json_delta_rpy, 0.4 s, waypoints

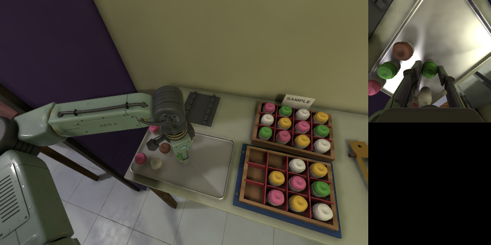R 590 -17 49, 0 1 -100, -74 -67 0, 37. Base. Camera 381 -157 584, 50 27 -82, 31 -94 -12

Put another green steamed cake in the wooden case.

{"arm": {"position": {"x": 0.4, "y": -2.0, "z": 40.6}}, "base": {"forward": -0.1, "left": 0.1, "turn_left": 0.0}}
